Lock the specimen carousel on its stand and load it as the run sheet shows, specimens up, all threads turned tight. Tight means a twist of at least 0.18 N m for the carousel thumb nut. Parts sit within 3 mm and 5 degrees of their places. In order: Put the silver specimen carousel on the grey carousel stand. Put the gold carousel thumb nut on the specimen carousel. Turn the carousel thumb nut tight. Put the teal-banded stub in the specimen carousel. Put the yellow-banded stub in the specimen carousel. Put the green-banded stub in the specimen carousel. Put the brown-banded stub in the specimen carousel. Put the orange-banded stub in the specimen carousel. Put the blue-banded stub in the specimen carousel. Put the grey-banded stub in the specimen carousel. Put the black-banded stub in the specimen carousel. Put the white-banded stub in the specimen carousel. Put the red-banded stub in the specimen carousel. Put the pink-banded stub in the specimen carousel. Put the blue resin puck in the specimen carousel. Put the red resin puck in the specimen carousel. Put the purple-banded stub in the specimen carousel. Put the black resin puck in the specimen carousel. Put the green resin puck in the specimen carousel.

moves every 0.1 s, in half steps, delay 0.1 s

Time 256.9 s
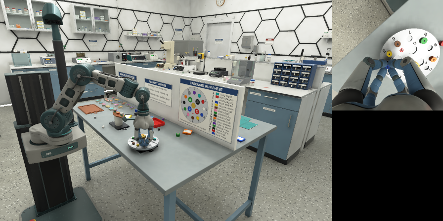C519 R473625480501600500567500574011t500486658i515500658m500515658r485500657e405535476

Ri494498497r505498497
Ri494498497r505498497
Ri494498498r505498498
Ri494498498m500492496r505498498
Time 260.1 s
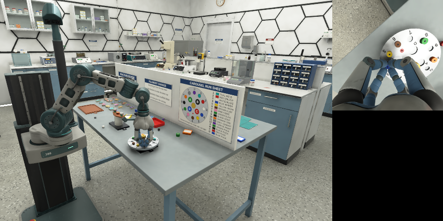C519 R473625480501600500567500574010t500486657i515500657m500515657r485500657e405535476

Ri494498498r505498498
Ri494498498r505498498
Ri494498497r505498498
Ri494498497r505498498
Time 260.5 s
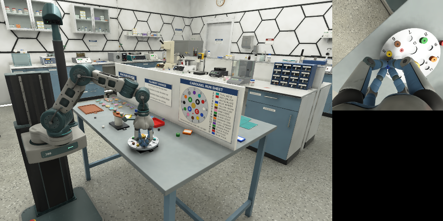C519 R473625480501600500568500573010t500486658i515500658m500515658r485500657e405535476

Ri494498497r505498498
Ri494498497r505498497
Ri494498497r505498497
Ri494498497r505498498
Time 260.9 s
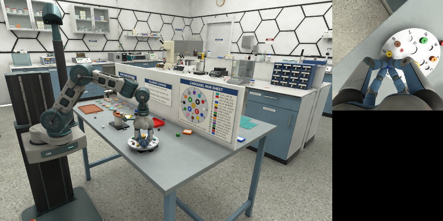C519 R473625480501600500568500573010t500486658i515500658m500515658r485500657e405535476

Ri494498497r505498498
Ri494498497r505498498
Ri494498497r505498498
Ri494498497r505498498
R500504500i494498497r505498497
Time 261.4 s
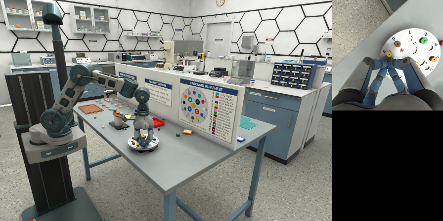C519 R473625480501600500568500573010t500486658i515500658m500515658r485500657e405535476

R500508500i494498497r505498497
R500510500i494498497r505498497
R500500500i494498497r505498498
Ri493498497r505498498
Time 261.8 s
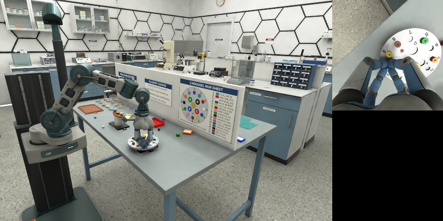C519 R473626479501600500568500573010t500486658i515500657m500515658r486500656e406535476

Ri493498496m500492496r506498497
Ri493498496r506498497
Ri493498496r505498497
Ri493498497r505498498
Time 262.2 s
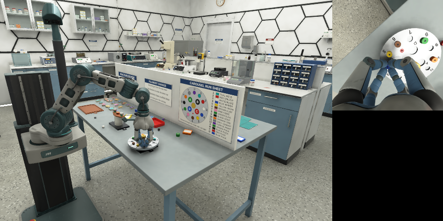C519 R473626479501600500568500573010t500486658i515500657m500515657r486500657e406535476

Ri494498498m500493497r504498499
Ri494498498r504498499
Ri494498497r505498498
R500502500i494498497r505498498
Ri494498497r505498498
Ri494498497r505498497
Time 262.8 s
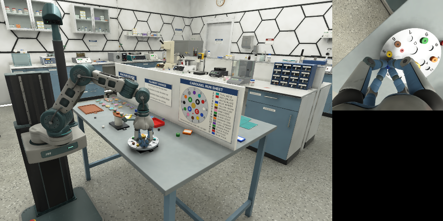C519 R473626479501600500568500573010t500486658i515500657m500515658r486500657e406535476

Rt500506497i493498496m500491496r506498497
Ri491498495m500490495r507498496
R500500500t500507497i491498496r507498497
R500498500t500506497i492498496r507498497
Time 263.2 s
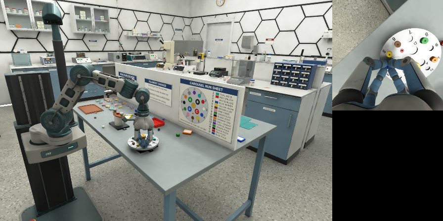C519 R473626479501600500568500573010t500486657i515500657m500515657r486500657e406535476

R500496500t500505498i493498497m500492496r506498498
R500494500i494498498m500493497r504498498
Ri494498498r504498498
Ri494498497r504498498
